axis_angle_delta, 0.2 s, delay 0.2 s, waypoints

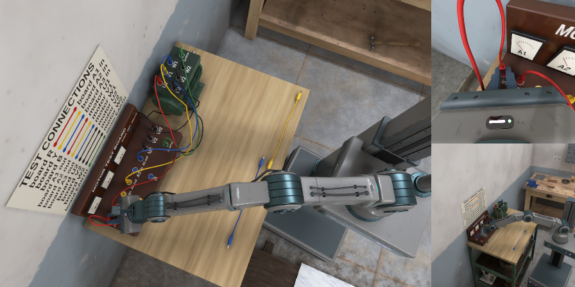R 548 -714 78, 46 -62 -63, -80 -61 1, 11. Base. Camera 440 -411 1171, -25 -12 -96, -49 87 2

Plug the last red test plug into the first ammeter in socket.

position: 0.0 0.0 -2.4; rotation: 0.31 0.84 -0.45 0.5; gripper: 0.6
base: 0.0 0.0 0.0
